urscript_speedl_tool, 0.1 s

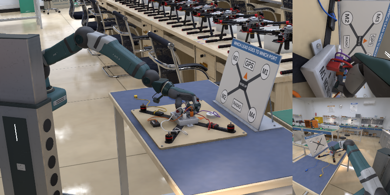R 151 660 1824, 26 66 -70, 96 -13 24, 2, tips 17 34 106, 19 58 109, 6 45 63. Base. Camera 705, -2 30 95, 100 6 0

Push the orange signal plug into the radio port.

speedl(in_tool([0.000, 0.000, 0.000, 0.00, 0.00, 0.00]), a=5)
rq_move(255)
set_thumb([-0.010, -0.080, 0.030])
set_index([-0.021, 0.090, 0.040])
set_middle([0.000, 0.000, 0.032])
set_base([0.000, 0.000, 0.00])
